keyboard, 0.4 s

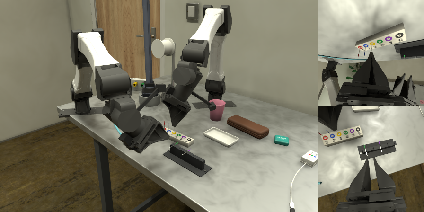R 18 366 615, 60 78 19, 60 -27 -75, 14. L 58 398 747, -51 86 -4, 8 0 -100, 0. Camera 453, 0 40 91, 100 0 0

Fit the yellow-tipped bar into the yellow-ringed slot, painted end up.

R> x1 L> a1 f4 e1
